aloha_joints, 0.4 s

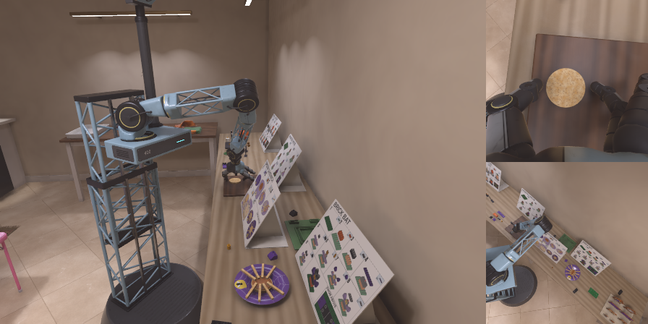R joints -30 78 42 113 45 -13 -41, 184 607 42, -31 42 -85, 81 59 0, 91, tips 0 -58 176, 30 125 157, 0 56 178, -30 124 157. Torso joints 719. Base. Camera 1153 -838 792, -50 80 -34, 85 53 -2
[-0.521, 1.363, 0.725, 1.971, 0.786, -0.225, -0.719, 0.59, 0.000, -0.058, 0.176, 0.030, 0.125, 0.157, 0.000, 0.056, 0.178, -0.030, 0.124, 0.157, 0.719, 0.000, 0.000, 0.000]

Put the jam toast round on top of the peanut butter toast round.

[-0.530, 1.368, 0.716, 1.963, 0.787, -0.227, -0.719, 0.60, 0.000, -0.058, 0.176, 0.030, 0.124, 0.158, 0.000, 0.056, 0.178, -0.030, 0.124, 0.157, 0.719, 0.000, 0.000, 0.000]
